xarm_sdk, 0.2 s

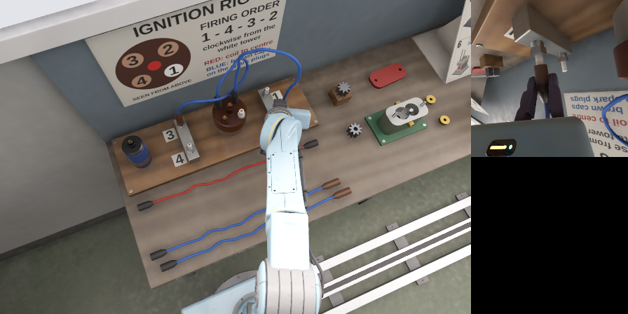R 552 -242 110, 64 -34 -69, 47 88 0, 18. Base. Camera 190 44 939, 31 -15 -94, -38 -92 2
arm.set_servo_cartesian([552.1, -241.9, 110.3, -180.0, 46.2, 151.9])
arm.set_gripper_position(213)
base.move(0.0, 0.0, 0.0)

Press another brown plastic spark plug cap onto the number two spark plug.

arm.set_servo_cartesian([552.0, -241.8, 96.0, -179.9, 45.8, 152.0])
arm.set_gripper_position(0)
